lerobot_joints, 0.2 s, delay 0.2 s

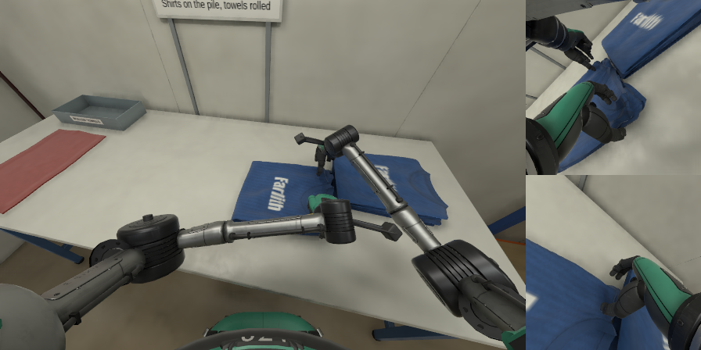R joints 38 25 -30 88 13 -76 39, 603 -205 864, 0 0 -100, 98 -22 0, 59, tips 15 10 124, 24 84 125, 6 84 125, -10 40 66, -22 39 60. L joints 51 1 -82 98 11 -89 71, 374 -171 860, 1 0 -100, -97 26 -1, 59, tips 15 -10 124, 24 -84 125, 6 -84 125, -10 -40 66, -22 -39 59. Torso joints 290. Base. Head 0 43. Camera 117 0 1344, 67 0 -74, 0 -100 0
{"right_j1.pos": 37.5, "right_j2.pos": 24.5, "right_j3.pos": -30.4, "right_j4.pos": 87.6, "right_j5.pos": 13.1, "right_j6.pos": -76.3, "right_j7.pos": 39.3, "right_grip.pos": 61, "right_thumb_x.pos": 15.1, "right_thumb_y.pos": 10.1, "right_thumb_z.pos": 124.3, "right_index_x.pos": 23.8, "right_index_y.pos": 83.6, "right_index_z.pos": 125.4, "right_middle_x.pos": 6.1, "right_middle_y.pos": 83.9, "right_middle_z.pos": 125.3, "right_ring_x.pos": -10.1, "right_ring_y.pos": 40.2, "right_ring_z.pos": 65.8, "right_little_x.pos": -21.5, "right_little_y.pos": 38.8, "right_little_z.pos": 59.9, "left_j1.pos": 51.1, "left_j2.pos": 1.0, "left_j3.pos": -81.5, "left_j4.pos": 97.7, "left_j5.pos": 11.3, "left_j6.pos": -88.9, "left_j7.pos": 70.8, "left_grip.pos": 61, "left_thumb_x.pos": 14.7, "left_thumb_y.pos": -9.9, "left_thumb_z.pos": 124.1, "left_index_x.pos": 23.7, "left_index_y.pos": -83.9, "left_index_z.pos": 125.5, "left_middle_x.pos": 6.5, "left_middle_y.pos": -83.8, "left_middle_z.pos": 125.3, "left_ring_x.pos": -9.7, "left_ring_y.pos": -40.4, "left_ring_z.pos": 66.1, "left_little_x.pos": -21.6, "left_little_y.pos": -39.1, "left_little_z.pos": 59.1, "t1.pos": 289.7, "forward.pos": 0.0, "left.pos": 0.0, "turn_left.pos": 0.0, "pan.pos": 0.1, "tilt.pos": 43.1}

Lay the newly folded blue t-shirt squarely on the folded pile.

{"right_j1.pos": 38.5, "right_j2.pos": 23.9, "right_j3.pos": -30.2, "right_j4.pos": 85.2, "right_j5.pos": 14.4, "right_j6.pos": -77.3, "right_j7.pos": 38.4, "right_grip.pos": 61, "right_thumb_x.pos": 15.2, "right_thumb_y.pos": 10.2, "right_thumb_z.pos": 124.3, "right_index_x.pos": 23.9, "right_index_y.pos": 83.5, "right_index_z.pos": 125.4, "right_middle_x.pos": 6.3, "right_middle_y.pos": 84.2, "right_middle_z.pos": 125.2, "right_ring_x.pos": -10.1, "right_ring_y.pos": 40.6, "right_ring_z.pos": 64.9, "right_little_x.pos": -21.3, "right_little_y.pos": 38.8, "right_little_z.pos": 59.9, "left_j1.pos": 50.4, "left_j2.pos": 1.3, "left_j3.pos": -83.1, "left_j4.pos": 97.9, "left_j5.pos": 8.3, "left_j6.pos": -87.6, "left_j7.pos": 72.4, "left_grip.pos": 62, "left_thumb_x.pos": 15.0, "left_thumb_y.pos": -9.3, "left_thumb_z.pos": 124.0, "left_index_x.pos": 23.7, "left_index_y.pos": -84.2, "left_index_z.pos": 125.7, "left_middle_x.pos": 6.5, "left_middle_y.pos": -84.2, "left_middle_z.pos": 125.2, "left_ring_x.pos": -9.7, "left_ring_y.pos": -40.4, "left_ring_z.pos": 65.4, "left_little_x.pos": -21.6, "left_little_y.pos": -39.5, "left_little_z.pos": 58.3, "t1.pos": 289.7, "forward.pos": -0.1, "left.pos": -0.2, "turn_left.pos": 0.0, "pan.pos": -0.1, "tilt.pos": 43.0}
